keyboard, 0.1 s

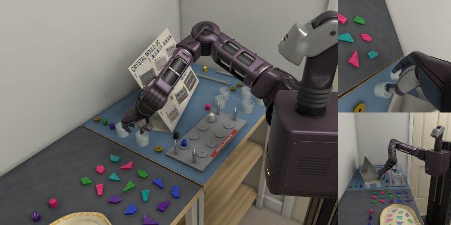R -154 654 845, 8 95 30, -97 0 25, 18, tips 13 18 104, 13 61 106, 5 36 62, -9 33 56, -18 33 50. Base. Camera 759, -3 57 82, 100 6 0

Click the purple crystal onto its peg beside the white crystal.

> a7 w9 k2 e4 j1
